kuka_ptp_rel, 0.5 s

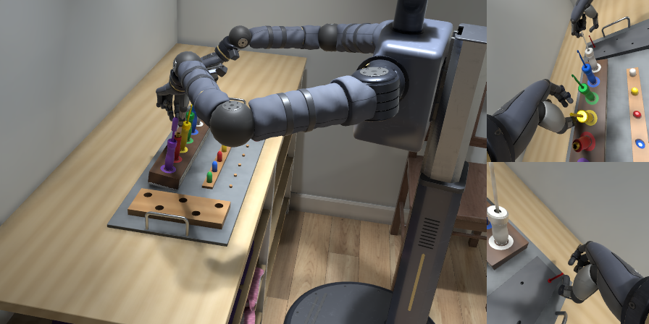R joints 70 37 -72 80 -119 50 -162, 689 -157 101, 11 5 -99, 89 44 12, 13, tips 18 27 106, 17 67 108, 6 43 74, -10 40 66, -22 39 60. L joints 81 46 -81 95 77 -56 8, 604 151 148, 3 2 -100, -75 67 -1, 25, tips 18 -28 124, 24 -68 125, 7 -67 125, -10 -41 66, -21 -39 59. Torso joints 682. Base. Camera -102 1437 854, 32 -81 -50, -92 -39 5

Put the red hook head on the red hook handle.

R: PTP_REL {A1 -0.05, A2 0.01, A3 0.01, A4 -0.15, A5 0.12, A6 -0.11, A7 -0.17}
R: GRIP(12.9)
L: PTP_REL {A1 -0.02, A2 -0.14, A3 -0.01, A4 -0.11, A5 -0.08, A6 -0.03, A7 0.05}
L: GRIP(27.0)
L: SET_thumb({thumb_x -6.6, thumb_y -17.2, thumb_z -1.2})
L: SET_ring({ring_x 0.0, ring_y 1.1, ring_z 0.5})
SET_base({forward -0.2, left 0.0, turn_left 0.04})
